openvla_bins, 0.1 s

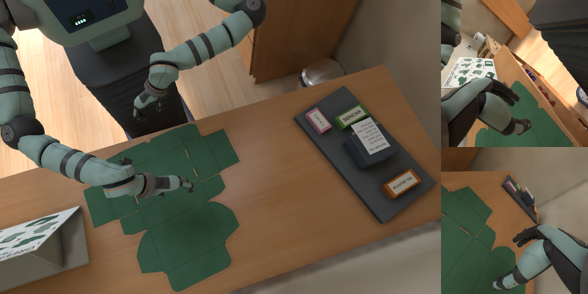R -132 129 837, 9 46 88, 97 -23 2, 70, tips 13 -2 104, 18 81 105, 3 81 105. L -226 -112 925, 10 41 90, 91 -40 8, 37, tips 13 -15 104, 18 -64 105, 4 -64 105. Base. Camera 983, -3 -34 -94

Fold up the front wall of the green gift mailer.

128 128 128 129 127 128 222 128 128 128 128 128 128 128 128 128 128 128 128 128 128 128 117 128 128 128 128 128 128 128 128 128 124 113 130
